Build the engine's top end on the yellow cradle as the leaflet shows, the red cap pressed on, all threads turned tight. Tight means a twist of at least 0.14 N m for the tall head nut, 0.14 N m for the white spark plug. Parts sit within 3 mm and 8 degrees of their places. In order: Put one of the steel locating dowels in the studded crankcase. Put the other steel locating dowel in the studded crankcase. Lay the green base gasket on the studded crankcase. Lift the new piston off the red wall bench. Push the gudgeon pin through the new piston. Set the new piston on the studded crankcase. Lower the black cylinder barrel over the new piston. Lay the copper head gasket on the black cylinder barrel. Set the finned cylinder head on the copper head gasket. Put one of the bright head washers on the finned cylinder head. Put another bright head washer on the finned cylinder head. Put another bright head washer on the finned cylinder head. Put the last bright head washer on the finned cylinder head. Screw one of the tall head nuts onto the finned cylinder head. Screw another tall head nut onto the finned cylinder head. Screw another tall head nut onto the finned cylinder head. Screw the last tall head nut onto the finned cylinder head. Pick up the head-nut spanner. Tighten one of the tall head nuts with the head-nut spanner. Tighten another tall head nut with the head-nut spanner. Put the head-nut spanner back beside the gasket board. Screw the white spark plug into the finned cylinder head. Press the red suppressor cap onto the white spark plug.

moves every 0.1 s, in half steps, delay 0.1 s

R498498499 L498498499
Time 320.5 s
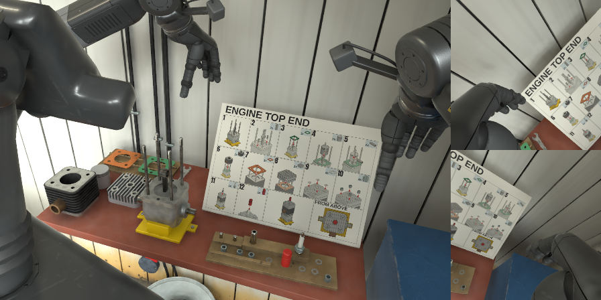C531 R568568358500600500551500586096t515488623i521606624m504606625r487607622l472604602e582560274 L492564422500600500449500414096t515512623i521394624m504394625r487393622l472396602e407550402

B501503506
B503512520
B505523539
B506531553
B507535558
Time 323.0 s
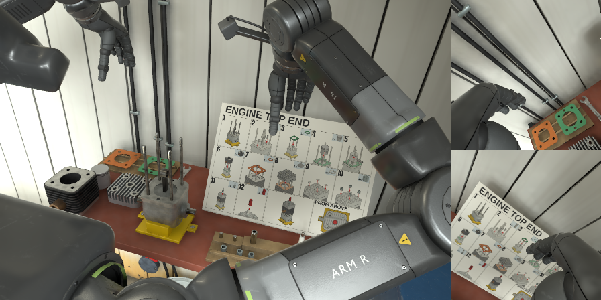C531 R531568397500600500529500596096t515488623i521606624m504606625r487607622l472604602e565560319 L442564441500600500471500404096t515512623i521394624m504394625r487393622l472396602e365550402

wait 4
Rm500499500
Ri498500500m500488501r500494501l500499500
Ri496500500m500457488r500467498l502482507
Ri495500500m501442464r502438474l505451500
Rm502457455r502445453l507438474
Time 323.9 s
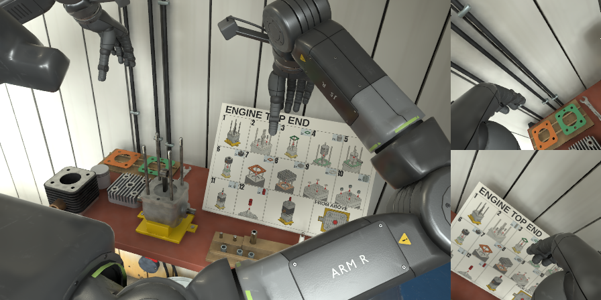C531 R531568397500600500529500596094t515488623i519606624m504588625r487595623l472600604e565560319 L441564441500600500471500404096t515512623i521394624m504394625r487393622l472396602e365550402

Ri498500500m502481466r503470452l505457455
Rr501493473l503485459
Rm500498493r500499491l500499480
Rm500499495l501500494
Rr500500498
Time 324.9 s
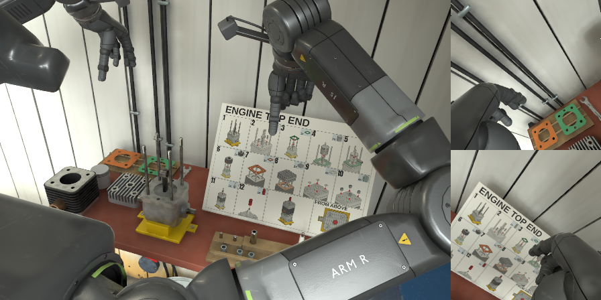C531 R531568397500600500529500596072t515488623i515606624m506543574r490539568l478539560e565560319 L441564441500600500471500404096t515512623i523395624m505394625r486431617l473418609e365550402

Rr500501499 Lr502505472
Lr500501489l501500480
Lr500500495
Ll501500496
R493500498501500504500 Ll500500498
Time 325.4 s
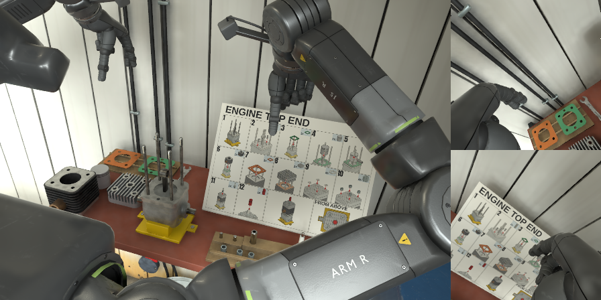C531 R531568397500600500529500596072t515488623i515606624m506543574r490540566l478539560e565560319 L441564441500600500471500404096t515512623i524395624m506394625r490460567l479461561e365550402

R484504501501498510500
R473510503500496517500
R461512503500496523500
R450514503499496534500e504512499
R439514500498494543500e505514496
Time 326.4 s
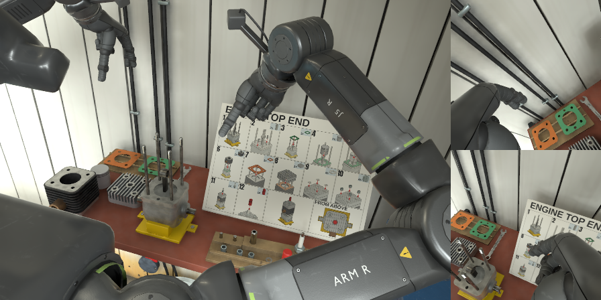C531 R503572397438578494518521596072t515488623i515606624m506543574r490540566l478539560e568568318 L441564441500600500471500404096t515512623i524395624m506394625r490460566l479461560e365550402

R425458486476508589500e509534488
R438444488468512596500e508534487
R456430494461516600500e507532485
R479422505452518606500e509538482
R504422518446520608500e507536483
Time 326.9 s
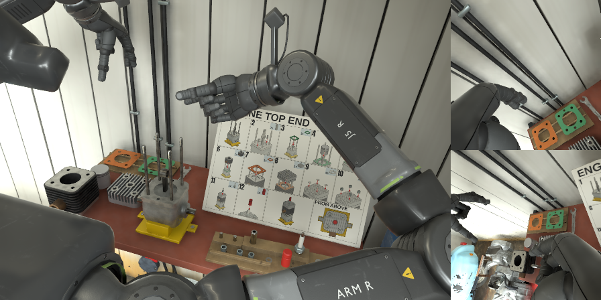C531 R486559394401512491498551586072t515488623i515606624m506543574r490540566l478539560e569575315 L441564441500600500471500404096t515512623i524395624m506394625r490460566l479461560e365550402

R528428531437522611500e506532481
R542440542429522612500e505528483
R545458550424520609500e502516489
R546484558417518607500
R549514561413518604500 L497498499
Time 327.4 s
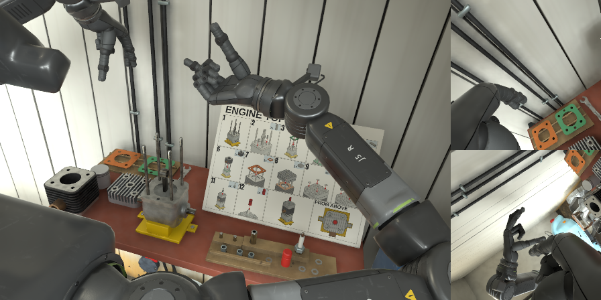C531 R494539405436429529449568553072t515488623i515606624m506543574r490540566l478539560e571582311 L442564441500600500471500404096t515512623i524395624m506394625r490460566l479461560e365550402

R550546559413518602500
R550572552413520598500
R547598543414522594500
R539616527416524588500
R529630509417526584500
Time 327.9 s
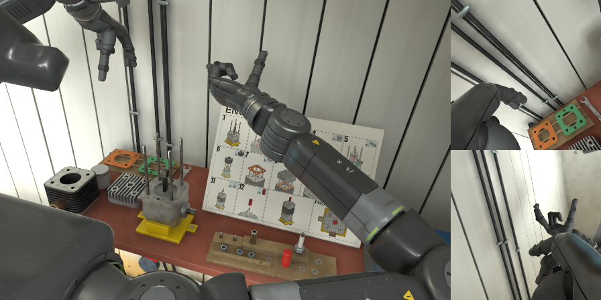C531 R510554422509453588407528525072t515488623i515606624m506543574r490540566l478539560e571584311 L442564441500600500471500404096t515512623i524395624m506394625r490460566l479461560e365550402

R519636493419528577500
R511634477424530567500e499500503
R505632460426532560500e500498500
R499620449431532552500e500500500
R494610441437530543500e500502500
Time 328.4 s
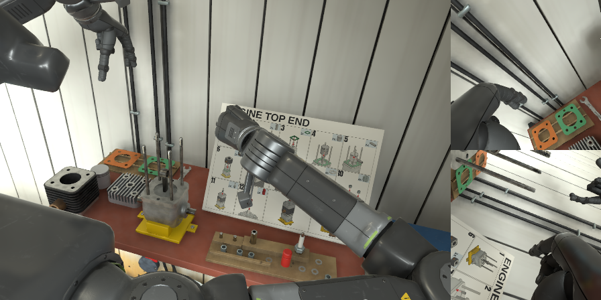C531 R517596418538544581413487548072t515488623i515606624m506543574r490540566l478539560e571586310 L441564441500600500471500404096t515512623i524395624m506394625r490460566l479461560e365550402

R493594437443530537500
R493580437449528529500
R492564441455524522500
R490550448464520517500
R494536458472516512500
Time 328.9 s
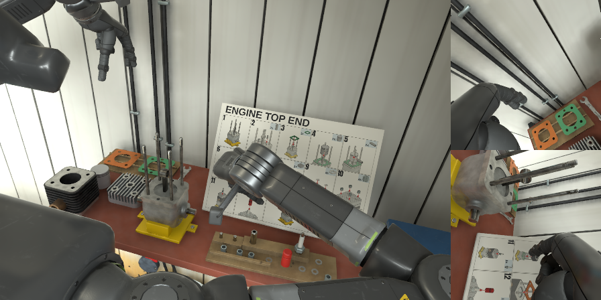C531 R516619402536582544430492571072t515488623i515606624m506543574r490540566l478539560e571587310 L442564441500600500471500404096t515512623i524395624m506394625r490460566l479461560e365550402

R495526468479512507500
R497514478487508505500
R497504491
R497498497498500501500
hold
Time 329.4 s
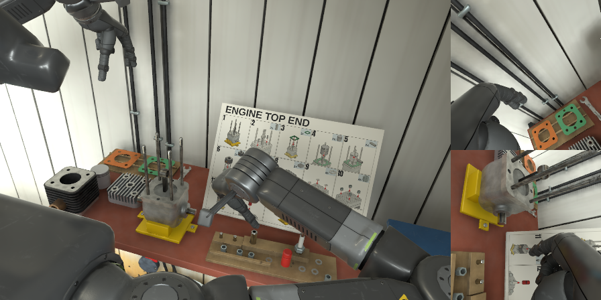C531 R515626394533591526438500578072t515488623i515606624m506543574r490540566l478539560e571587310 L442564441500600500471500404096t515512623i524395624m506394625r490460566l479461560e365550402

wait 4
R497496499
hold
hold
R497504499501506497500t500501500i500499500 L497508497t500499500i500502501m500501500
R496512501504512492500t500506502i500494502 L497520492500502500500t500497501i500503501
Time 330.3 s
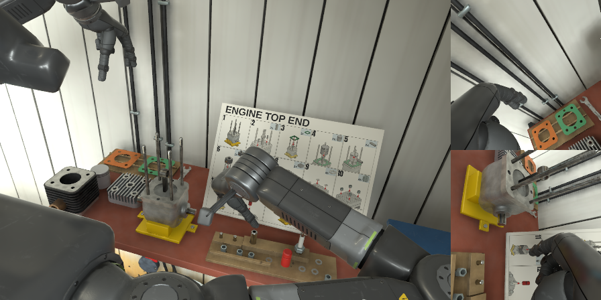C531 R514625394533591526438500578072t515488623i515605624m506543574r490540566l478539560e571587310 L442564441500600500471500404096t515512623i524395624m506394625r490460566l479461560e365550402

R495524504505520485500t500512501i500489501 L496540489500504500500t500491503i500506502m500505501r500500498l500500499
R496532506507526483500t500515501i500485501 L495560485500506500500t500499500i499500500m500502500r500500499l501500500
R496536506509528482500i500488500 L493580481500508500500i500498500
R496534508509528482500t500510500i500489500 L492592477500510500500t500504499r500500501l500500501e463544504
R496536506508528480500t500512500i500488500e476526564 L493598475499510498500
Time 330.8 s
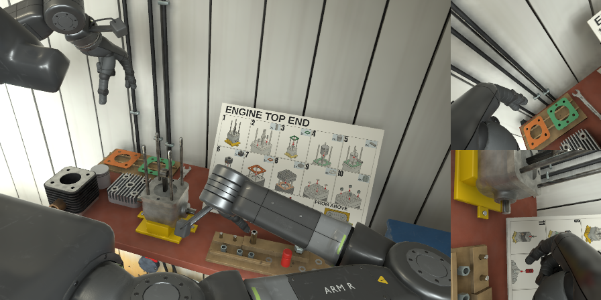C531 R515633396549584523456502590047t515504625i515588626m506543574r490540566l478539560e568592319 L441579438500600500466500406096t515509624i524397625m506397625r490460565l479461559e360557403

R496536506508528480500t500512500i500489500e469526564 L493598475499508498500
R496534508508528480500t500510500i500489500e465530563 L493596475500508500500
R496534508509528482500t500509500i500488500 L493596475500510500500
R498528505507522485500t500509500i500489500 L495586479500510500500
R499518503505516490500t500510500i500494500 L496570482500506500500
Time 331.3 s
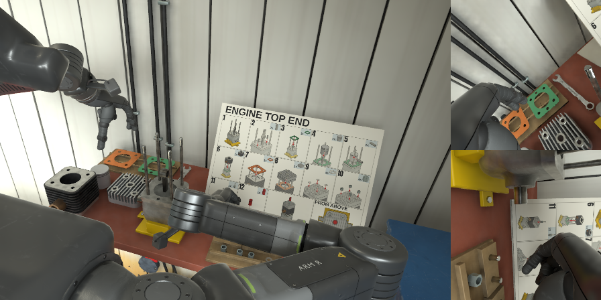C531 R514643398568572513481500598019t515521625i516568626m506543574r490540566l478539560e559601337 L439608432500600500458500409096t515510624i524396625m506396625r490460566l478461560e350572403

R500508500502508495500t500503499i500495499 L497546486500504500500
Rt501517495i502481494m500500498r500500498l501500498 L499528490
Rt500503500i500499500m500501500r500500499l501500500 L500512494500502500500
Rt501510498i501492498m500500499r500500499l500500499
Rt499494502i498509503m500500501r500500501l500500501
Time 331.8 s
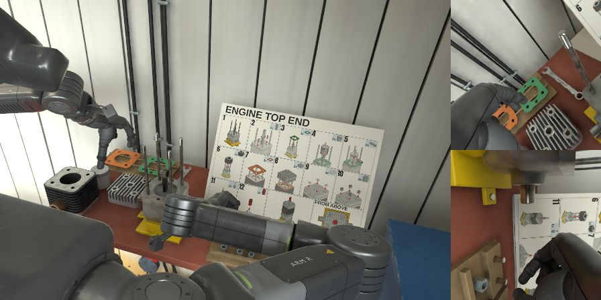C531 R515644398570570511485500599003t516533623i516558624m506544573r490540565l479539559e557603339 L439615430500600500455500410096t515510624i524396625m506396625r490460566l478461560e349576403

Rt500496501
hold
hold
Ri500501500 L499496496
hold
hold
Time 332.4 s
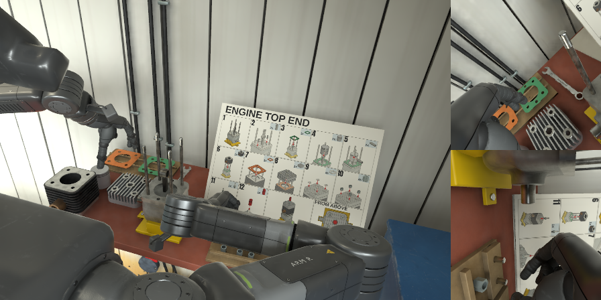C531 R515644398570570511485500599009t515529624i515563626m506544574r490540566l479539560e557603339 L439615430500600500455500410096t515510624i524396625m506396625r490460566l478461560e349576403

L499496498
hold
hold
R499508498
R499516498
R499524496
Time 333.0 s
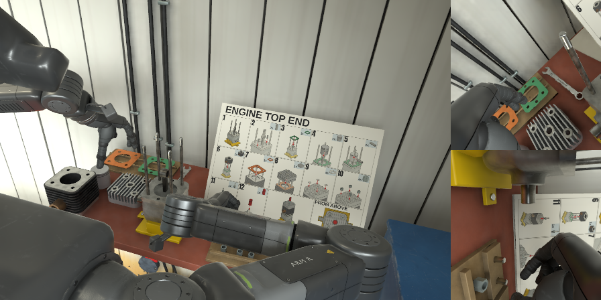C531 R515645398570570511485500599009t515529624i515563626m506544574r490540566l479539560e557603339 L439615429500600500456500410096t515510624i524396625m506396625r490460566l478461560e349575403

R501524497
R501520497
R499512498
R499504498
hold
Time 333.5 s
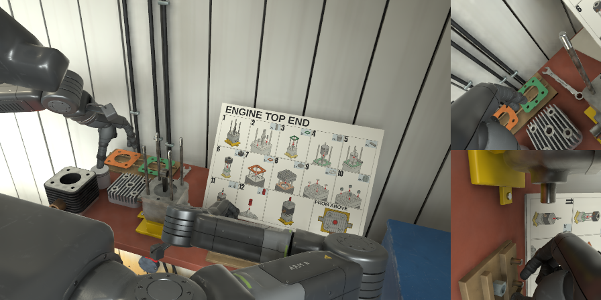C531 R515650397570570511485500599009t515529624i515563626m506544574r490540566l479539560e557606338 L439615429500600500455500410096t515510624i524396625m506396625r490460566l478461560e349575403

hold
Rt499503500i500497500
Rt500505500i501494500
hold
Rt500504500i501494500
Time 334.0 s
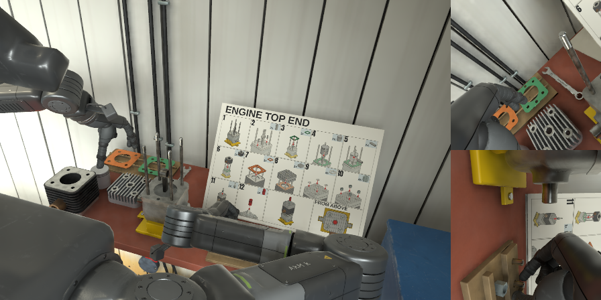C531 R515651397570570511485500599004t515532624i516560626m506543574r490540566l479539560e557606338 L439615429500600500455500410096t515510624i524396625m506396625r490460566l478461560e349575403

Rt499504500i500494500
Ri500494500
Rt500502500i500497499
Rt501504499i501494498r500500499l500500499
Rt502508497i502490496m500500497r500500497l500500497
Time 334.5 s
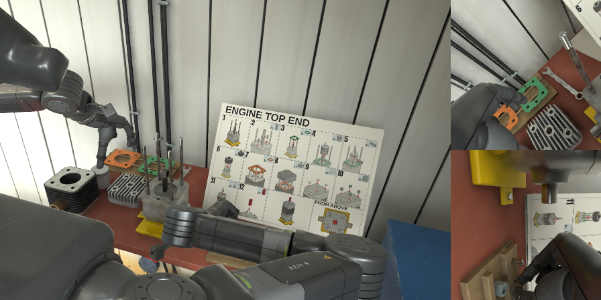C531 R515651398570570511485500599000t515535625i516555626m506543574r490540566l479539560e557606338 L439615429500600500455500410096t515510624i524396625m506396625r490460566l478461560e349575403

Rt501510497i501492497l501500497
Ri501494497m500500497r500500497 L499498498
Rt501510497i501495498m500500497r500500497l501501498
Ri501495498m500500497l501500498
Ri501495498m500500497r500500497l500500498
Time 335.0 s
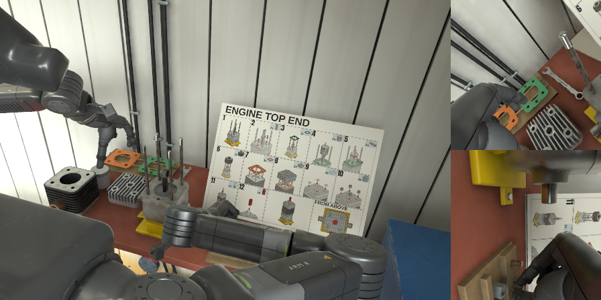C531 R515651398570570511485500599000t515534625i517552626m506544569r490540562l479540556e557606338 L439615429500600500455500410096t515510624i524396625m506396625r490460566l478461560e349575403

Ri501495497m500500497r500500497l500500498
hold
Rm500500497r500501497l500501498
hold
R499496498
R499492498m500501498r500501499l500501498
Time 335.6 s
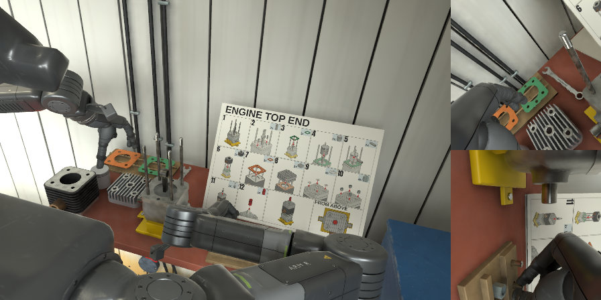C531 R515651398570570511485500599000t515534625i517552626m506544565r490541557l478541552e557606338 L439615429500600500455500410096t515510624i524396625m506396625r490460566l478461560e349575403

R499484498
R500478500
R500474500i501495498r499501499
R499476498e502484506
R499484498
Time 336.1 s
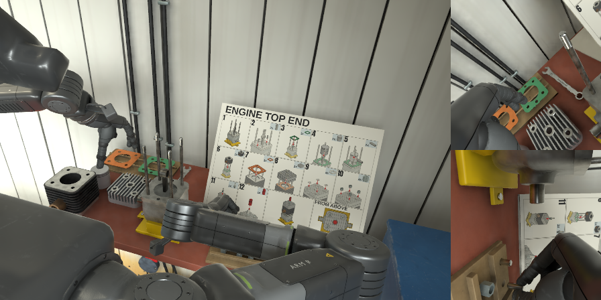C531 R515646398570571511485500599000t515534625i517552626m506545563r490542556l478542551e557604339 L439615429500600500455500410096t515510624i524396625m506396625r490460566l478461560e349576403

hold
hold
hold
R490494497499498503500
R481490494498494505500
R461480490496486508500
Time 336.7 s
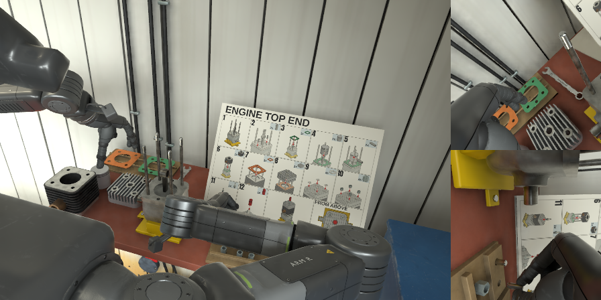C531 R513645397569571511484500599000t515534625i517552626m506545563r489542556l478542551e557603339 L439615429500600500455500410096t515510624i524396625m506396625r490460566l478461560e349576403

R444472486494478513500
R428464483493472515500
R422462483491468518500e493482517
R418462482490466520500e490480520
R418460482492466520500e488482521
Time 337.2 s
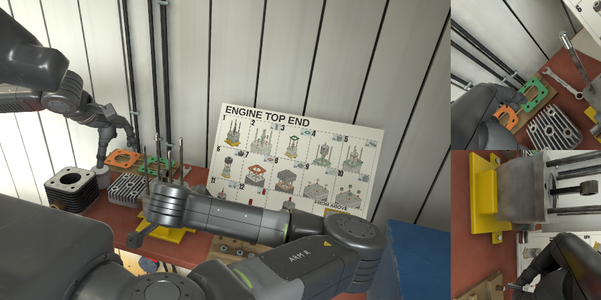C531 R494636394553582522459503591000t515534625i517552626m506545563r489542556l478542551e555599344 L439615429500600500455500410096t515510624i524396625m506396625r490460566l478461560e349575403

R422462483493468517500t502511497i500496498r500501500e486486522
R428464487495468515500
R440470493497466510500
R451472498502466506500
R463474504506468500500
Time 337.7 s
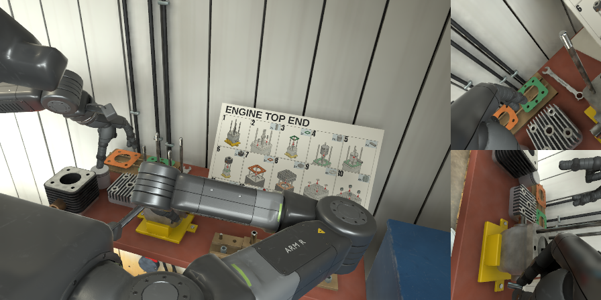C531 R476628392536587532433500574000t515534625i517552626m506545563r490543556l478542551e552596348 L439615429500600500455500410096t515510624i524396625m506396625r490460566l478461560e349575403

R471478508509468497500
R477480514513466494500
R484482516514466493500
R489486518516468490500
R492488520518470490500
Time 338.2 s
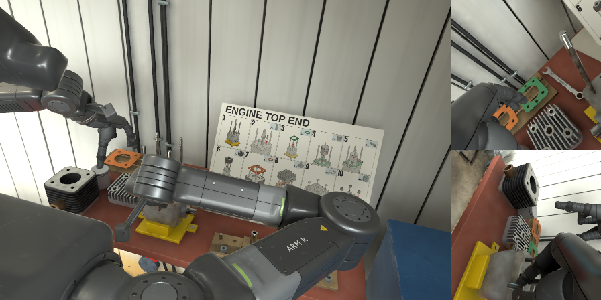C531 R470623397529581552414498551000t515534625i517552626m506545563r490543556l478542551e553594347 L439615429500600500455500410096t515510624i524396625m506396625r490460566l478461560e349575403

R492488520518470490500
R492490520516470490500
R493496522513476494500
R493504522511484494500
R493510517506490498500e498500501
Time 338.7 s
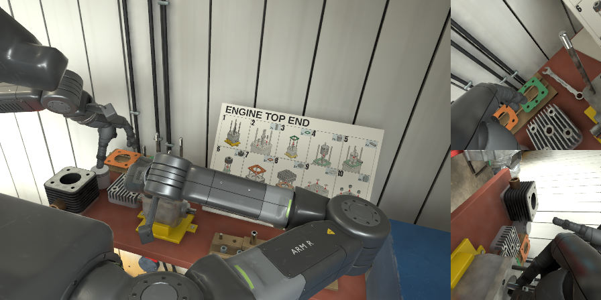C531 R468622403522571567405500530000t515534625i517552626m506545563r490543556l478542551e555594345 L439615429500600500455500410096t515510624i524396625m506396625r490460566l478461560e349575403

R494510513502496499500
R498506507
hold
hold
hold
R499502498
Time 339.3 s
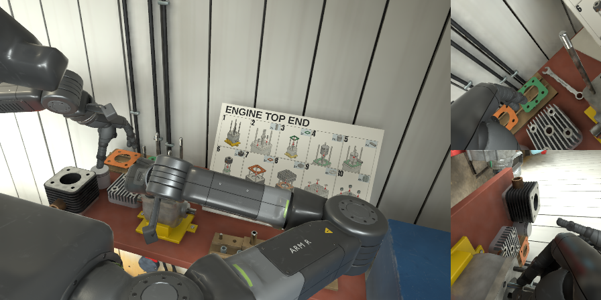C531 R467624405521570568404500529000t515534625i517552626m506545563r490543556l478542551e555594345 L439615429500600500455500410096t515510624i524396625m506396625r490460566l478461560e349575403

R500508500501500497500
R500512500
R501510497
hold
hold
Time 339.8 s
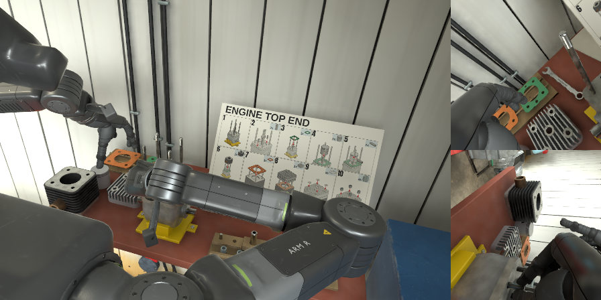C531 R467626405521569569404501528000t514534625i517552626m506545563r490543556l478542551e555595346 L439615429500600500455500410096t515510624i524396625m506396625r490460566l478461560e349575403

hold
R500502500
R500500500
hold
R502500499
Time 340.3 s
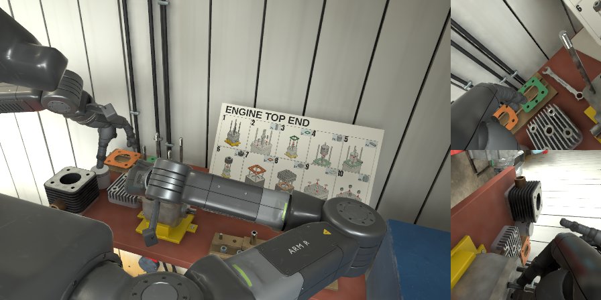C531 R467625406521569569404501528000t514534625i517552626m506545563r490543556l478542551e555595346 L439615429500600500456500410096t515510624i524396625m506396625r490460566l478461560e349575403

hold
R503502497
hold
R501504497
hold
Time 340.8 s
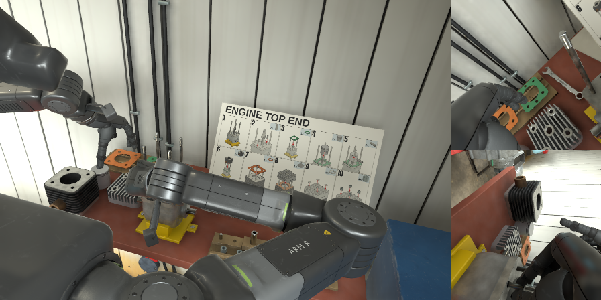C531 R467625406521569569404501528000t515534625i517552626m506545563r490543556l478542551e555595345 L439615429500600500455500410096t515510624i524396625m506396625r490460566l478461560e349575403

R502504499
hold
hold
R501502497
R501500496
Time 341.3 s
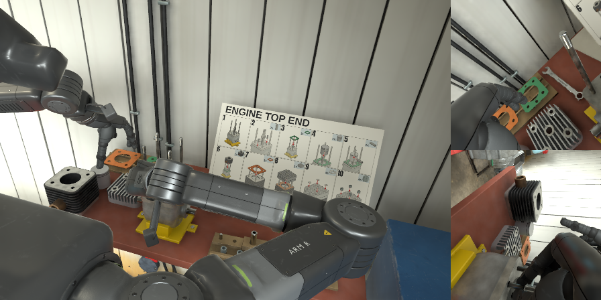C531 R467626406521569569404501528000t514534625i517552626m506545563r490543556l478542551e555595345 L439615429500600500455500410096t515510624i524396625m506396625r490460566l478461560e349575403

hold
R501500496
R501502496
R501504496
hold
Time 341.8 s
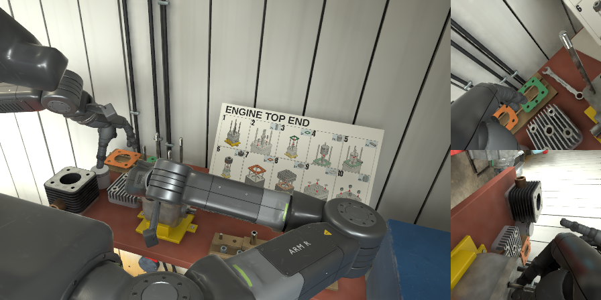C531 R467626405521569569404501528000t515534625i517552626m506545563r490543556l478542551e555595345 L439615429500600500455500410096t515510624i524396625m506396625r490460566l478461560e349575403

R501504497
hold
hold
R499502498
R499500498
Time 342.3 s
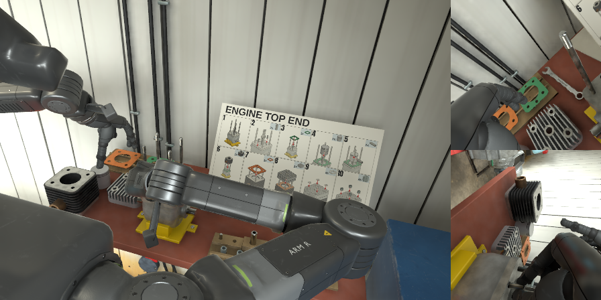C531 R467626405521569569404501528000t514534625i517552626m506545563r490543556l478542551e555595345 L439615429500600500455500410096t515510624i524396625m506396625r490460566l478461560e349575403

R499498498
R499500498
R499502498
R499504498
R499504498
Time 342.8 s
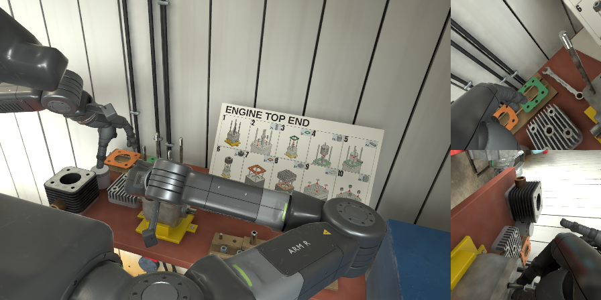C531 R467626405521569569404501528000t514534625i517552626m506545563r490543556l478542551e555595346 L439615429500600500455500410096t515510624i524396625m506396625r490460566l478461560e349575403

hold
Rt504511497i500497498
hold
hold
R500500500
hold
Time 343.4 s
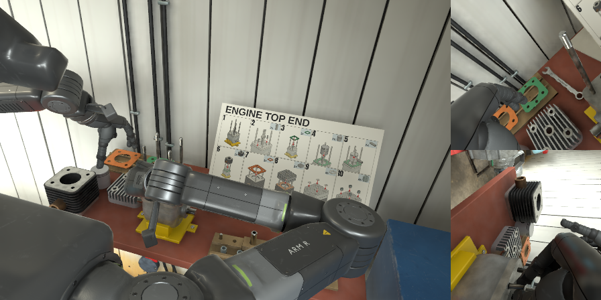C531 R467626405521569569404501528000t514534624i517552626m506545563r490543556l478542551e554595346 L439615429500600500455500410096t515510624i524396625m506396625r490460566l478461560e349575403

R500500500
R502500499
R502502499
hold
R499504498
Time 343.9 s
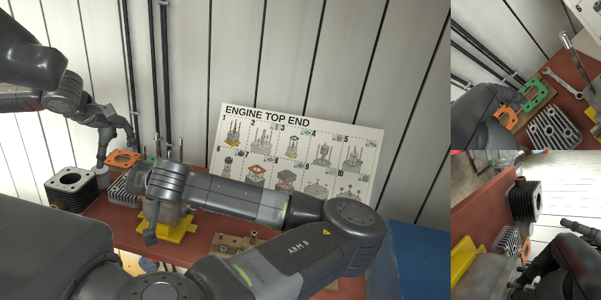C531 R467626406521569569404501528000t515534625i517552626m506545563r490543556l478542551e554595346 L439615429500600500455500410096t515510624i524396625m506396625r490460566l478461560e349575403

hold
hold
hold
R501500497
R502498495
